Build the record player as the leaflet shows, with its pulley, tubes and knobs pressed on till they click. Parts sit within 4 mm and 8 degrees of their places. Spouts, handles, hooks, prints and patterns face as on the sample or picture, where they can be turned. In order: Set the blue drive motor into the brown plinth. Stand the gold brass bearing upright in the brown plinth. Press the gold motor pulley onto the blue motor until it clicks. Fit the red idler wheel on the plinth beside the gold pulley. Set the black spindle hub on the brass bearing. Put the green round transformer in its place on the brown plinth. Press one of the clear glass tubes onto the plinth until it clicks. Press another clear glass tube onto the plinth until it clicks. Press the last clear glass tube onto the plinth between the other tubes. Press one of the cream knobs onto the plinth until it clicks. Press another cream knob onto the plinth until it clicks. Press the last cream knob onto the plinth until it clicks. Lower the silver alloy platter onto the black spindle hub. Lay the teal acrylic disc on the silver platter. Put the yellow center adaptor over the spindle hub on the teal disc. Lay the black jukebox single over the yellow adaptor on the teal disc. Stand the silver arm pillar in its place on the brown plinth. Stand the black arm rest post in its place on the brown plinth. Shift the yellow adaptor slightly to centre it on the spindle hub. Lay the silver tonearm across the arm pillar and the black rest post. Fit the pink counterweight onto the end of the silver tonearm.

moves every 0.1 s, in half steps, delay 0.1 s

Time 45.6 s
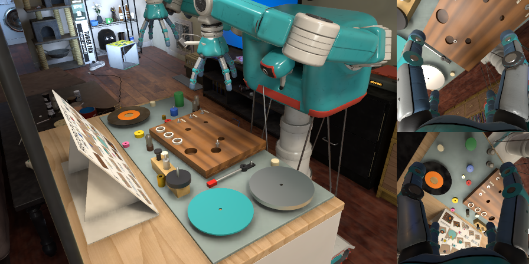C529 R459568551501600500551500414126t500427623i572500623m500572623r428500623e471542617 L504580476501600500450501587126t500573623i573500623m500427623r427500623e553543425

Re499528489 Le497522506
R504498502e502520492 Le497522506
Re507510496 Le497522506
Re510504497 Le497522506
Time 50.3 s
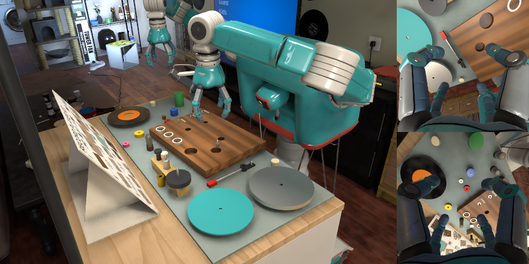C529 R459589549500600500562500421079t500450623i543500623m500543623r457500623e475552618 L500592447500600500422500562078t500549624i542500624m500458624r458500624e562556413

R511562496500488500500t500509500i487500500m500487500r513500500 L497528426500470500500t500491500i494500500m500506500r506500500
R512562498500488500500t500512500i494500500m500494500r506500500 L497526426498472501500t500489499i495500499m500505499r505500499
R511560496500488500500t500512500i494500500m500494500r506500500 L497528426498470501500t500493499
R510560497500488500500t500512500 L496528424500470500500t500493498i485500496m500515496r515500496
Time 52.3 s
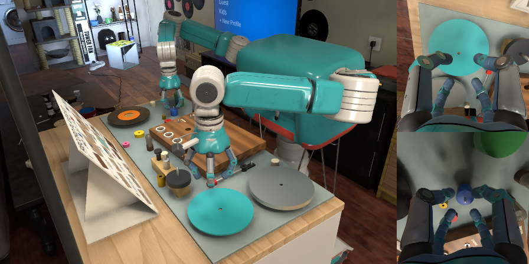C529 R465630547501600500580500440038t500475623i526500623m500526623r474500623e469565619 L497610403500600499400500507047t500530623i530500623m500470623r470500623e569567403

hold
hold
hold
R504508502
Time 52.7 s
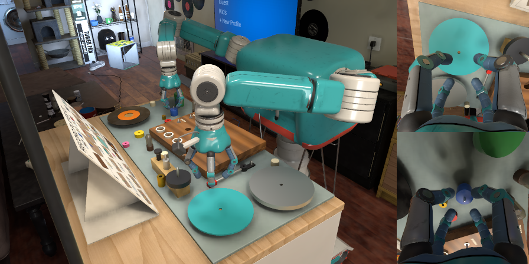C529 R465630547501600500580500440038t500475623i526500623m500526623r474500623e469565619 L498609403500600499400500507047t500530623i530500623m500470623r470500623e569567403

R506518503
R505520502
R503518501
R501510502
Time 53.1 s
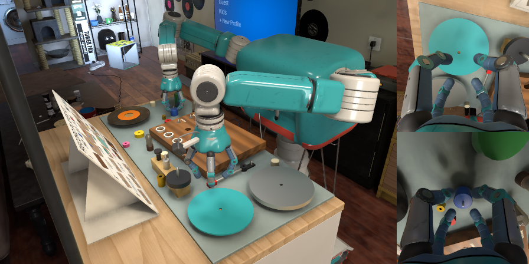C529 R466633547501600500580500439038t500475623i526500623m500526623r474500623e468566619 L498609403500600499400500507047t500530623i530500623m500470623r470500623e569567403

hold
hold
Rt500504500i496500500m500496500r504500500
Rt500505500i495500500m500495500r505500500
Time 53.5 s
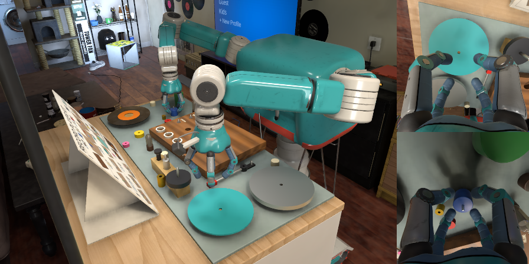C529 R466635547501600500580500439038t500475623i526500623m500526623r474500623e468567619 L498609403500600499400500507047t500530623i530500623m500470623r470500623e569567403

Rt500505500
Rt500505500i495500500m500495500r505500500
Rt500505500i495500500m500495500r505500500
Rt500499500i497500500m500500499r501500500
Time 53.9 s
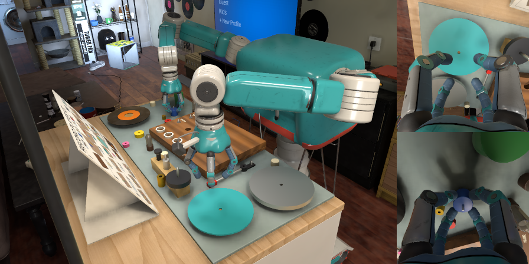C529 R466635547501600500580500439028t500480623i521500623m500521624r479500623e468567619 L497609403500600499400500507047t500530623i530500623m500470623r470500623e569567403

Rt500505497i493500496m500492496r508500496
Rt500511495i486500493m500484493r515500493
Rt500515493i481500490m500480490r520500490
hold
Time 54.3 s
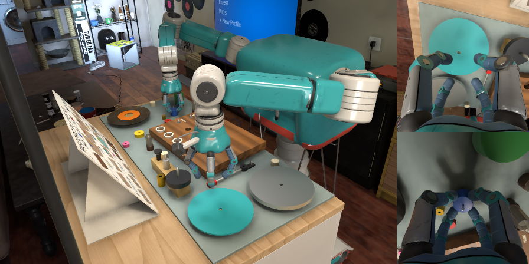C529 R466635547501600500580500439025t500481623i519500623m500520623r480500623e468567619 L497609403500600499400500507047t500530623i530500623m500470623r470500623e569567403

hold
R502482499
R504466495501498502500
R511446480501490502500
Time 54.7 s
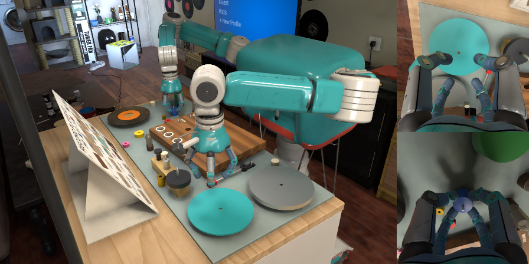C529 R466633547500600500580500440025t500482623i519500623m500520623r481500623e468566618 L497609403500600499400500507047t500530623i530500623m500470623r470500623e569567403

R522436458500482500500e496468461
R532446431500474500500
R540468413500466500500
R543482405500464500500
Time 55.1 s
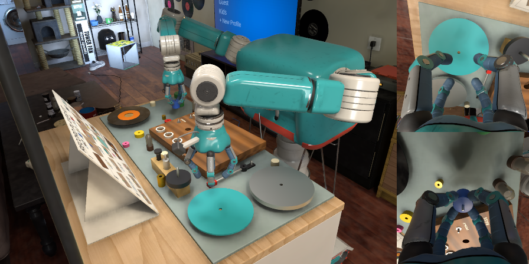C529 R471622535500600501588500453025t500482623i519500623m500520623r481500623e466561605 L498609403500600499400500507047t500530623i530500623m500470623r470500623e569567403

R543484402500464500500
R544486404500462500500
R545486405497462499500
R545486405497464499500
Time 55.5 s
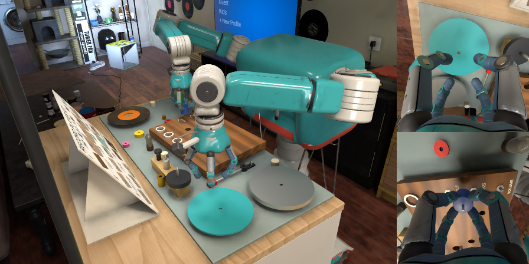C529 R481619514500600501598500480025t500482623i519500623m500520623r481500623e464560582 L498609403500600499400500507047t500530623i530500623m500470623r470500623e569567403

R544486404500464500500
R544486404500462500500
R543486405498462501500
R544486406498464501500
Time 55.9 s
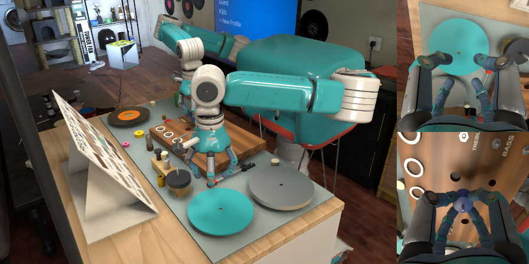C529 R490617493500600501600500508025t500482623i519500623m500520623r481500623e469561559 L497609403500600499400500507047t500530623i530500623m500470623r470500623e569567403

R545488405500464500500
R544492406500464500500
R541500410497464499500
R531520432497472499500
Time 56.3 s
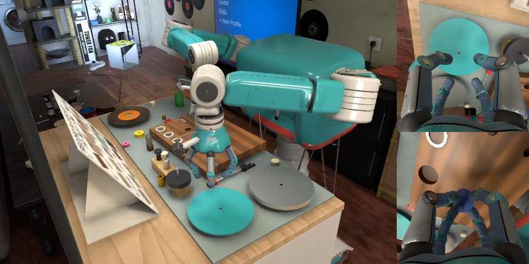C529 R498616474500600501595500532025t500482623i519500623m500520623r481500623e478562544 L497609403500600499400500507047t500530623i530500623m500470623r470500623e569567403

R519540457498484501500
R509540479500494500500
R503526494500498500500
R501510502
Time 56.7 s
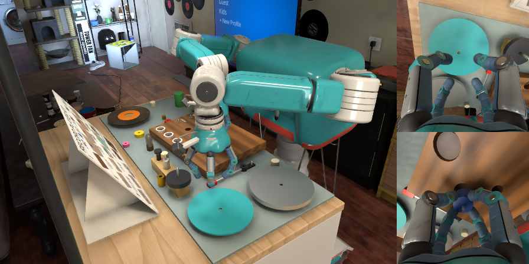C529 R503623463500600501589499545025t500482623i519500623m500520623r481500623e484568533 L497609403500600499400500507047t500530623i530500623m500470623r470500623e569567403

R502502503
hold
hold
hold
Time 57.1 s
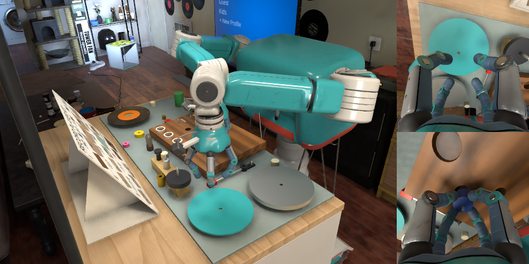C529 R503625463500600500589500546025t500482623i519500623m500520623r481500623e484569533 L497609403500600499400500507047t500530623i530500623m500470623r470500623e569567403

R500500500
R498504501
R500506500
R500504500
